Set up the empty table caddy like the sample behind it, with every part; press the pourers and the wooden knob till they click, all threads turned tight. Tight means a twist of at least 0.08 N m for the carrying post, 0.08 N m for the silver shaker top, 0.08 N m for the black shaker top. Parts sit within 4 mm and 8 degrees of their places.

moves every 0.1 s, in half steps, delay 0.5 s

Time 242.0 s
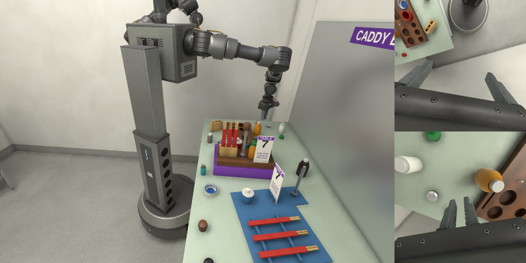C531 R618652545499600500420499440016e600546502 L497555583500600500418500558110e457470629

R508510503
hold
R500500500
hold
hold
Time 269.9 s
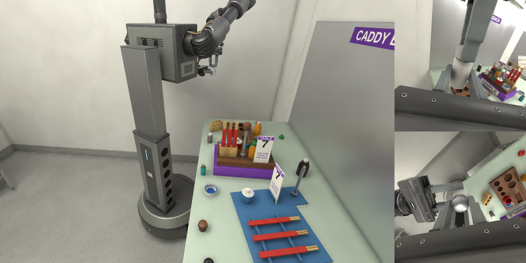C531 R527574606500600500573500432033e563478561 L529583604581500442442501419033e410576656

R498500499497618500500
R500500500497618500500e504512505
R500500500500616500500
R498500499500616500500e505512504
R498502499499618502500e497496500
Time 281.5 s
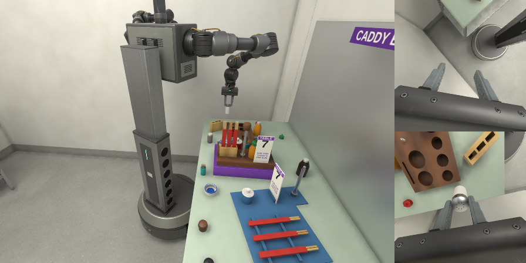C531 R555635562500600500401500510033e597532531 L467564636524596484414513450060e391498666

L499500502
hold
hold
hold
R500502500
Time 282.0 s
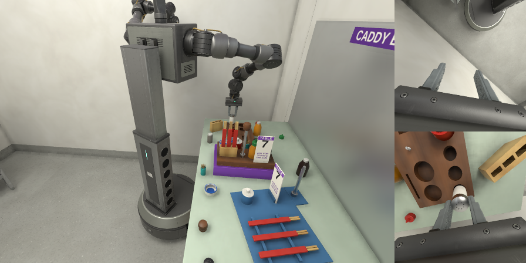C531 R561648553500600500400500509033e599543519 L455559642501600500409501460060e395480658

R502506501
R502508501
R502510501
R500510500
R498510499
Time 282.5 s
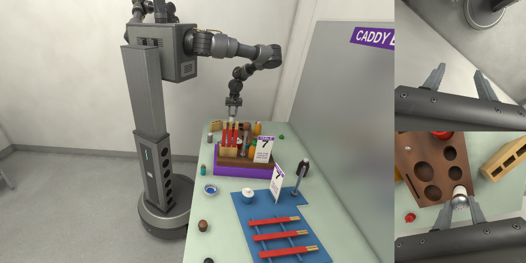C531 R561648553500600500400500509033e599543519 L455559642501600500408501460060e396479658

R500510500
R500510500
R500510500
R500510500
R500510500
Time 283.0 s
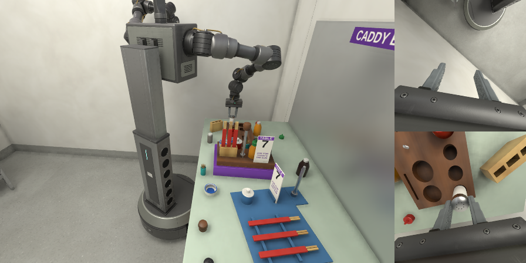C531 R562650553500600500400500509033e598545519 L455559642501600500408501460060e396479658

R500510500
R498506499
hold
R500500500
hold
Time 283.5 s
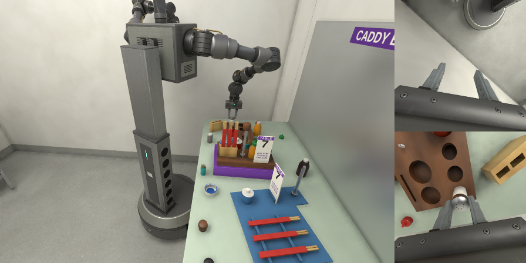C531 R562654553500600500400500509033e598547519 L455559642501600500408501460060e396479658

R500500500500498500521
hold
hold
hold
hold
hold
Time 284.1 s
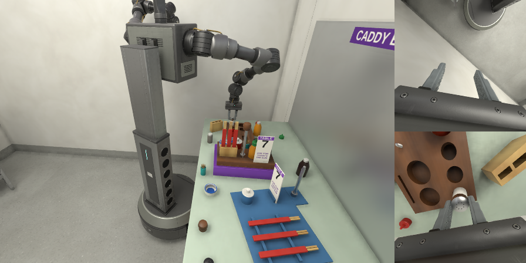C531 R562655553499600500400499508033e598548519 L455559642501600500408501460060e396479658

R500496500
R500480500
R500466500
R498464499500494500500
R498468499500486500500
R495474496500466500500e504476505
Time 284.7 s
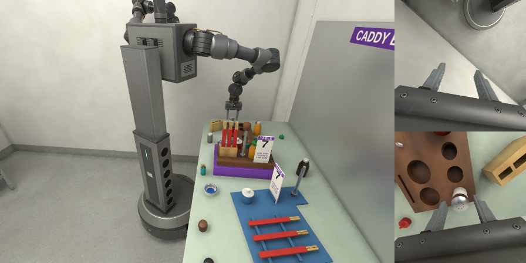C531 R562655553500600500400500508054e598548519 L455559642501600500408501460060e396479658

R488478496500444500500
R476486492500426500500
R465494487500414500500
R457502481500410500500e492510524
R451506479500406500500e489514532
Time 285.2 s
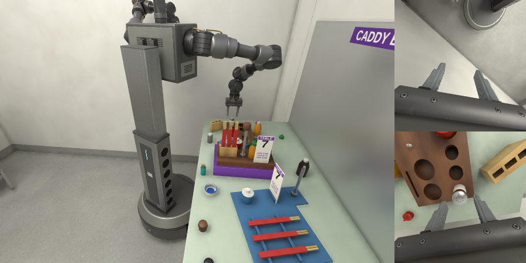C531 R561647553500600500400500503054e599543518 L455559642501600500408501460060e396479658

R448510480500406500500e489522532
R448512480500408500500e485542521
R450514481500408500500
R452516480500410500500
R454518482500416500500
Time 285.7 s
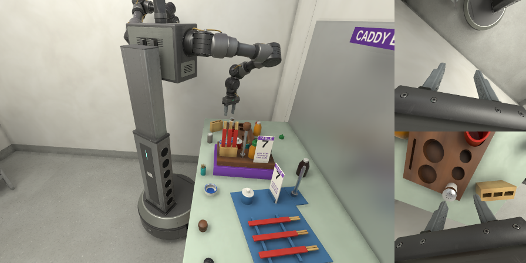C531 R553644550500600500428500431054e598543524 L455559642501600500408501460060e396479658

R460518483500424500500
R471514489500442500500
R483508493500464500500
R491504496502484501500
hold
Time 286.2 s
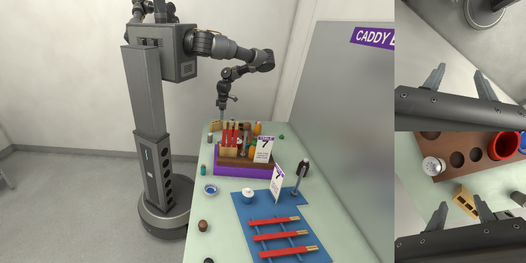C531 R539648544500600500506500400054e593553532 L455559642501600500408501460060e396479658

R501500498500500500500
Re499492509
hold
hold
R498512503
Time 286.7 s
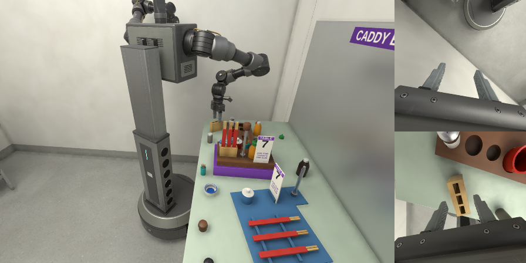C531 R533651542500600501543500410054e590558534 L455559642501600500408501460060e396479658

R496526505499500502500
R498536503
R499538502
R500534500
R500526500
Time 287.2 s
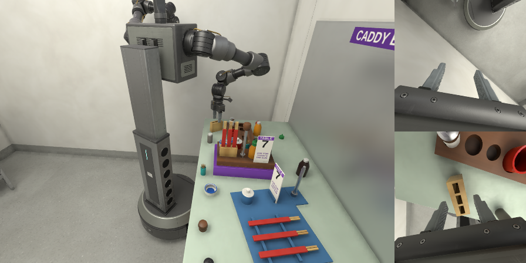C531 R533651542500600500543500410054e590557535 L455559642501600500408501460060e396479658

hold
R500502500
hold
hold
R500500500500500500473
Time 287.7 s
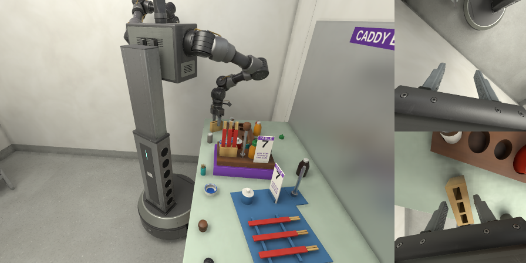C531 R533661543500600500543500410054e589564531 L455559642501600500408501460060e396479658

hold
hold
hold
hold
hold
R500488500500502500500
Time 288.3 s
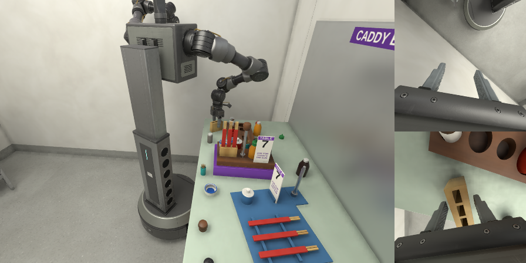C531 R533661543500600500543500410042e589564531 L455559642501600500408501460060e396479658

R499468502500508500500
R500452517500522500500
R502448538498540499500
R504450567498556499500
R506454594498566499500
R509454610500574500500e481444563
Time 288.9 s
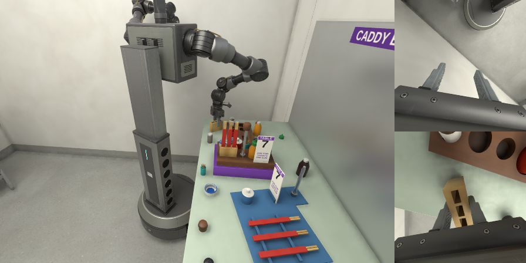C531 R533661543500600500543500410034e589564531 L455559642501600500408501460060e396479658

R510454613500576500500
R509456610500572500500
R507460599501566498500
R507468579501554498500
R505478555500536500500
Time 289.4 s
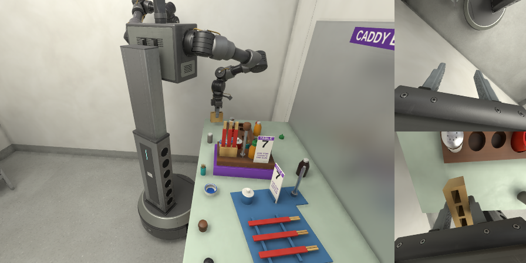C531 R534646560500600499496499400034e587549546 L455559642501600500408501460060e396479658

R502488531500520500500
R501496513503508500500
hold
R500500497500500500500
hold
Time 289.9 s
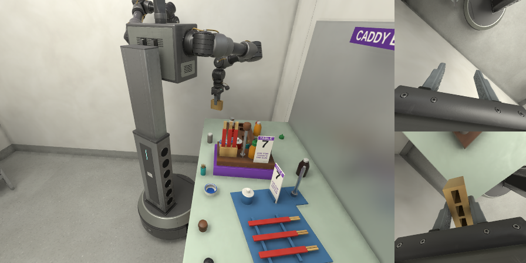C531 R536637584500600500443500418034e583542556 L455559642501600500408501460060e396479658

R500498500
B500500498
B500500491
B500500480
B500500470
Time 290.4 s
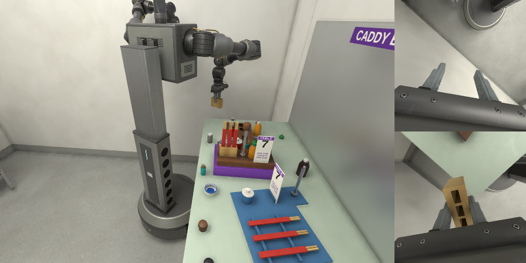C531 R537635588500600500435500424034e582541557 L455559642501600500408501460060e396479658

B500500460
R502500497 L505500496 B500500452
B500500445
R501500498500502500500 B500500438
B500500432
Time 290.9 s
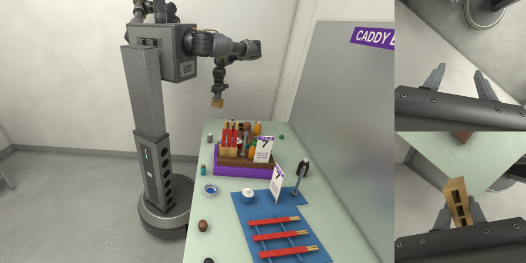C531 R539635585500600500433500426034e583541550 L459559642501600500407501464060e403480660

B500500427
R500500497 L501498498 B500500424
B500500420
B500500420
B500500421
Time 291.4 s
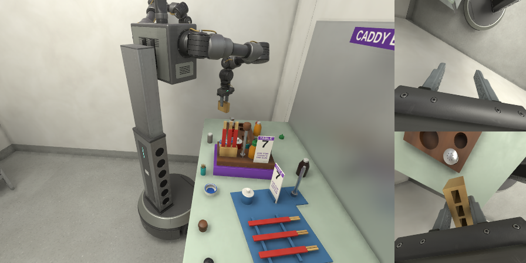C531 R549635567500600500420500440034e586541526 L480559637501600500402501481060e426480665

B500500424
B500500426
B500500430
B500500436
B500500442
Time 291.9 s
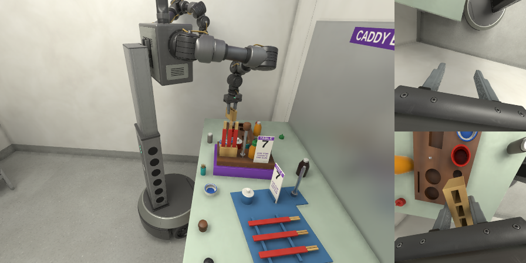C531 R557635531500600500405500469034e578541477 L515559619500600500401501513060e477479663

B500500450
R499498502 B500500459
L498500503 B500500468
R500498503 B500500478
B500500488
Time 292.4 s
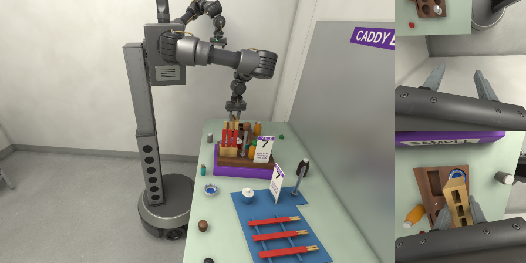C531 R555635501500600500400500495034e562541444 L538559597500600500408501539060e511479650

R499498504500498500500 L498500503
hold
hold
hold
hold
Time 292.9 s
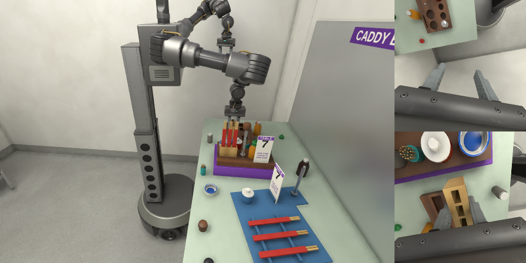C531 R551635487500600500400500508034e552541432 L546559585500600500414501550060e525479642

R517508510
R538520523
R562536537
R578550546
R582556547
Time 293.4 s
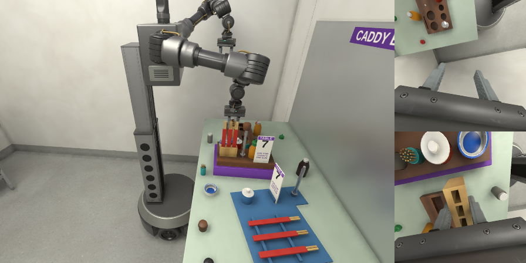C531 R551635487500600500400500507034e552541432 L546559585501600500414501551060e524479642

R579552545
R557540534501502498500
R536528521
R517514510
hold
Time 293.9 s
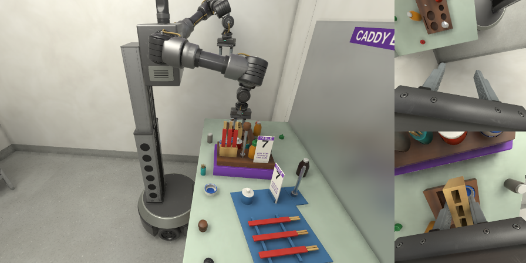C531 R565644496499600500400499507034e554547446 L546559585501600500414501551060e524479642

hold
hold
hold
R498502499
R500504497
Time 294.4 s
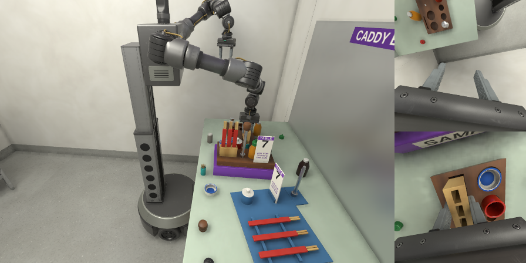C531 R577652502500600500400500508034e554552455 L546559585501600500414501551060e524479642

R501508496
R500510497
R498512499
R500510500
R500510500
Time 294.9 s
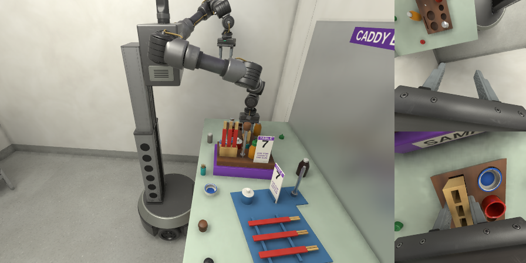C531 R577653502500600500400500508034e554552455 L546559585500600500414501551060e524480642

R500510500
R500510500
R500510500e499500504
R500510500501500498500
R500508500
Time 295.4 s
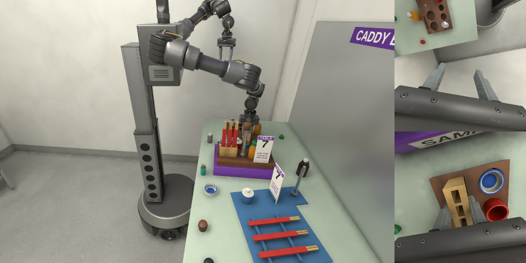C531 R577656502500600500400500508034e553554455 L546559585500600500414501551060e524480642

R498506499
hold
hold
R500500500500500500512
hold
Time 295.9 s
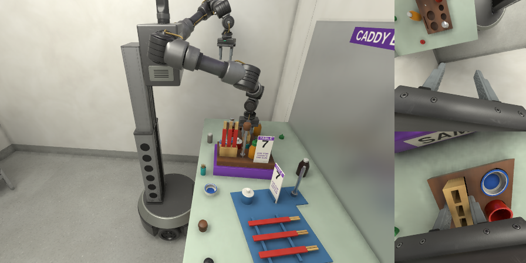C531 R577659502500600501400500508034e553555456 L546559585500600500414501551060e524480642

hold
hold
R498498499
R498482499
R500466500
R500452500
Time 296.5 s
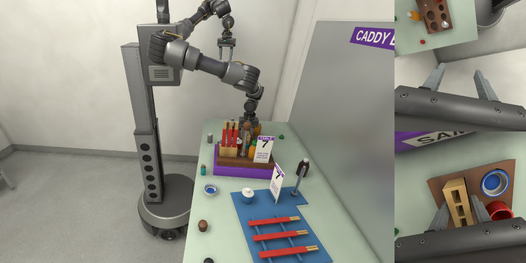C531 R577659502501600501400500508046e553556456 L546559585501600500414501551060e524480642

R496444502
R483448503
R466460503
R438480504
R412496503e497504483
R391506500499500502500e496510485
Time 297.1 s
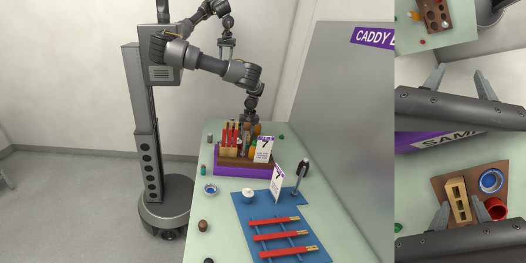C531 R577653502501600501400501508046e554552454 L546559585500600500414501551060e524480642

R381508493
R379510484
R380510475
R386510460e492520487
R395510447e497504490
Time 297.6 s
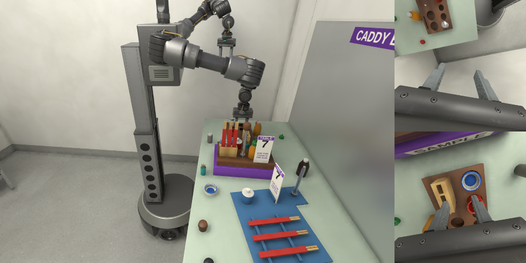C531 R561644503501600501400501508046e554548448 L546559585500600500414501551060e524479642

R403510430e492510474
R412512417
R427512403
R444510393499502502500
R460510385e437516358
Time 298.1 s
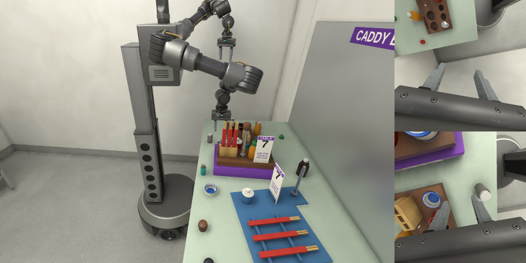C531 R529647496501600500400501508046e552554444 L546559585500600500414501551060e524480642

R474510380
R486508379
R494506382
R503506391
R506504403
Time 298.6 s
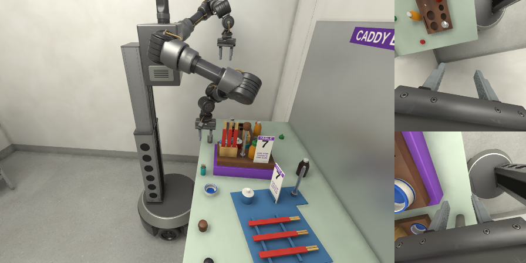C531 R509650471500600500400500509046e542560419 L546559585500600499414501551060e524480642

R509504430
R504504456
R504502481
R502502494
hold
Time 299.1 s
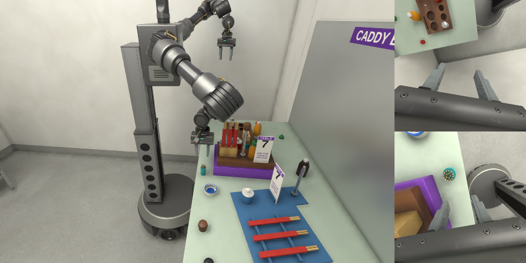C531 R507652439500600500400500509046e511552382 L546559585501600500414501551060e524480642

hold
R500514503e509504504
R502530501
R502542501
R500546500
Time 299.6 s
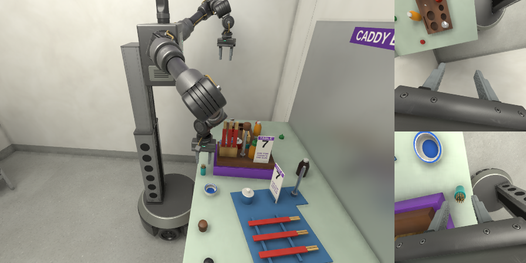C531 R508653431500600500400500509046e504550377 L546559585500600500414501551060e524479642

R500538500
R500528500
R500516500
hold
hold
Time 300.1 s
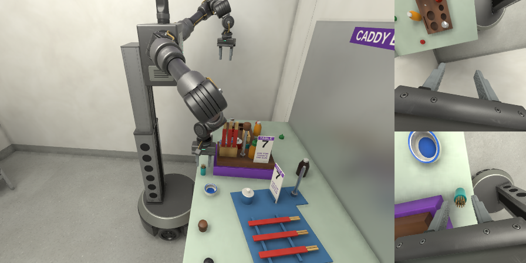C531 R508660431500600500400500509046e506554379 L546559585501600500414501551060e524480642

hold
R500500500500500497476
hold
R500498500500500500500
hold
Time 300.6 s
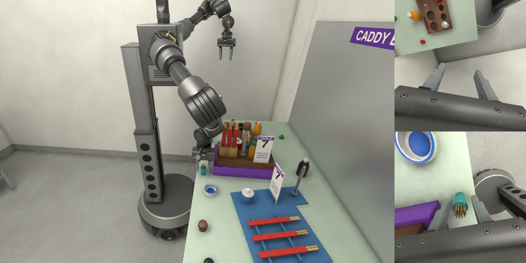C531 R508665431500600500400500509046e506557380 L546559585501600500414501551060e524479642

hold
R499500502
R499490502
R499468502500502500500
R501456513500508500500
R499458529500512500500
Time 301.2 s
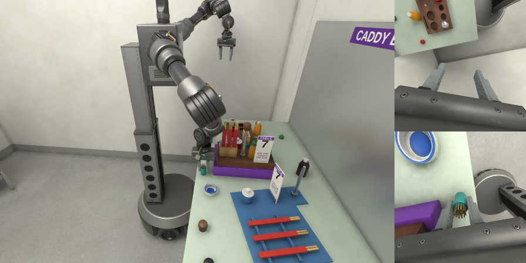C531 R508665431501600500400501509027e505556380 L546559585501600500414501551060e524480642

R502470556500516500500e559506538
R505484585499520502500
R511486607499522502500
R517476616499524502500
R522466620500526500500
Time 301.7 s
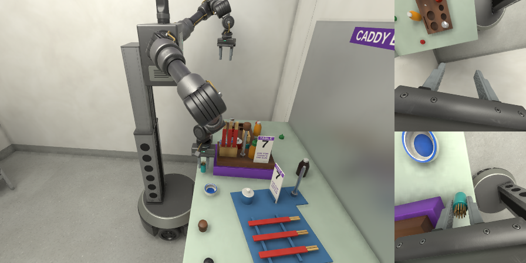C531 R508659433501600500401501513027e507554380 L546559585501600500414501551060e524480642

R527460616500528500500e605486655
R532460612500528500500e585472645
R539464610500526500500e568456638
R549468610500524500500e555442629
R557474608502520501500e534450606
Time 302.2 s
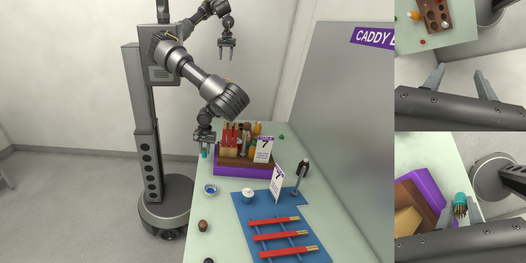C531 R511652458501600500405501532027e536560410 L546559585500600500414501551060e524479642

R564484606502514501500e518468587
R569494602
R577500595
R585504591
R588512586
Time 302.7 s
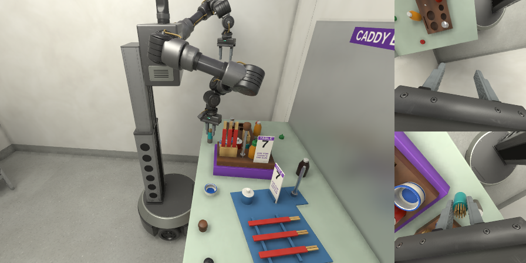C531 R520643486501600499414501551027e552551440 L546559585501600500414501551060e524479642

R590518580
R579534565
R559552545
R537560524
R520550510
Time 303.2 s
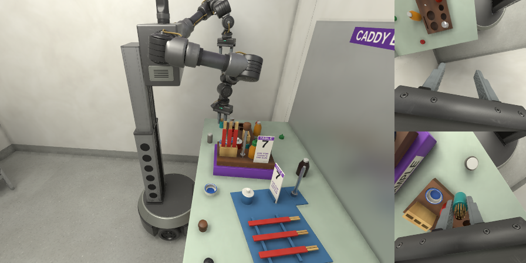C531 R543642515500600500418500557027e555546465 L546559585501600500414501551060e524479642

R509532501
R503516500
hold
hold
hold
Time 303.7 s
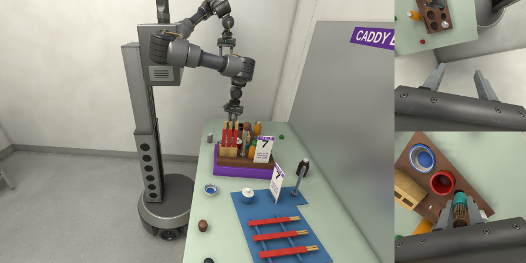C531 R559652529500600500418500557027e552552476 L546559585501600500414501551060e524479642

hold
hold
R500498497
hold
hold
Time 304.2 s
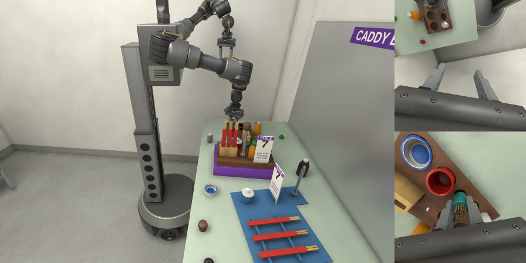C531 R560656529500600500418500557027e551555478 L546559585501600500414501551060e524480642

hold
R498504499
R498508499
R498510499
R500510500
R500510500
R500510500
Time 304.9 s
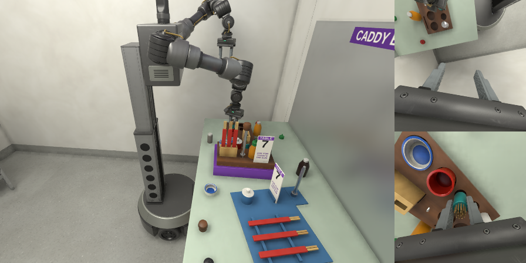C531 R560656529500600500418500557027e551555478 L546559585500600500414501551060e524480642

R500510500
R500512500
R500512500
R498510499
R498510499497500500500
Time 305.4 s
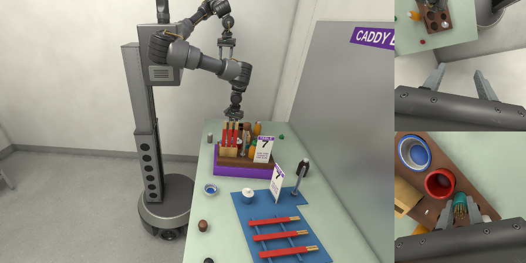C531 R560659529500600500418500557027e550557478 L546559585500600500414501551060e524480642

R500510500
R500506500
hold
hold
R500500500500500500510
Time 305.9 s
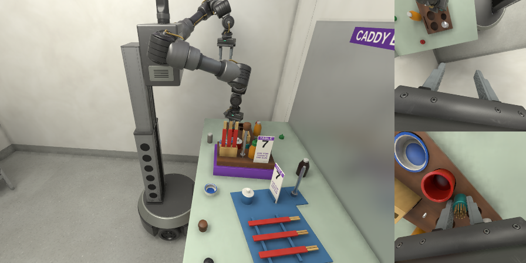C531 R560662529500600500418500557027e549559479 L546559585500600500414501551060e524480642

R500500500500500500509
hold
hold
hold
R500484500
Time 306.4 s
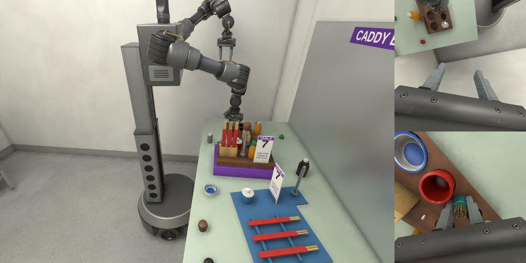C531 R560663529500600499418501557027e549560480 L546559585501600500414501551060e524480642

R500466500
R501450498
R498444499
R491442496
R478448489e514466478
